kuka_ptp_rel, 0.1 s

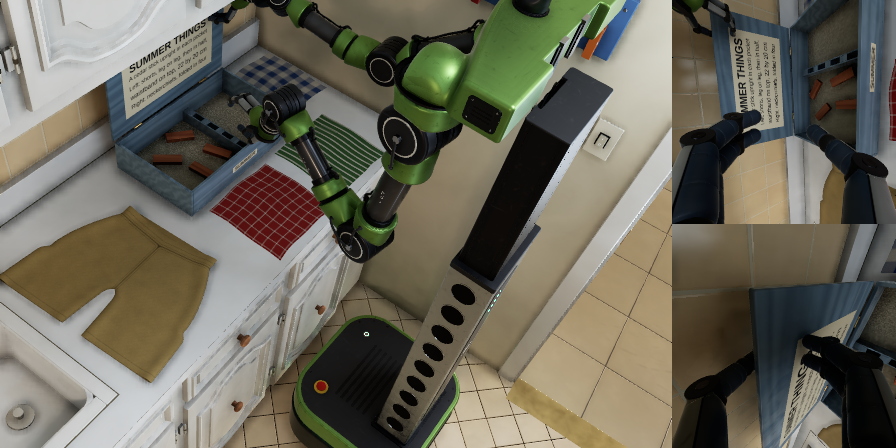R joints -4 43 56 47 -17 133, 908 -112 345, 70 21 -68, -65 -20 -73, 40, tips 0 -29 145, 12 28 146, -12 28 146. L joints -8 1 126 3 -105 -6, 577 131 314, 85 -23 -47, -45 12 -88, 50, tips 0 34 146, 12 -33 147, -12 -33 147. Torso joints 815. Base. Camera -259 1169 1539, 28 -58 -77, -79 -59 15

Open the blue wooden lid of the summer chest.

R: PTP_REL {A1 0.01, A2 0.47, A3 -0.85, A4 0.96, A5 0.24, A6 -1.01}
R: GRIP(39.5)
L: GRIP(50.2)
